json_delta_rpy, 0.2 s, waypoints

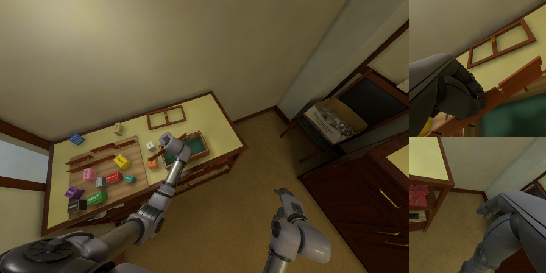R 349 -271 1103, 0 0 -100, 100 0 0, 96, tips 15 -12 123, 26 105 124, 5 106 125, -16 106 122, -40 102 103. L 502 344 993, 4 5 -100, -53 -85 -6, 0, tips 15 -41 124, 21 -54 125, 5 -53 124, -12 -43 55, -28 -40 51. Base. Camera 220 21 1783, 44 16 -88, 34 -94 0

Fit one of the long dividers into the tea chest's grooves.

{"right": {"position": {"x": 0.7, "y": 1.1, "z": 0.8}, "rotation": {"roll": -0.1, "pitch": -0.1, "yaw": 0.0}, "thumb": {"thumb_x": 0.0, "thumb_y": 0.1, "thumb_z": 0.0}}, "left": {"position": {"x": 1.2, "y": 0.7, "z": 1.9}, "rotation": {"roll": -0.1, "pitch": -0.3, "yaw": -0.5}, "thumb": {"thumb_x": 7.1, "thumb_y": -36.9, "thumb_z": -21.1}, "index": {"index_x": -2.0, "index_y": 21.5, "index_z": -11.1}, "middle": {"middle_x": 0.0, "middle_y": 16.8, "middle_z": -10.6}, "ring": {"ring_x": 0.1, "ring_y": 0.0, "ring_z": -0.1}, "little": {"little_x": 0.4, "little_y": 0.7, "little_z": 0.5}}, "base": {"forward": -36.1, "left": -27.5, "turn_left": -8.4}}
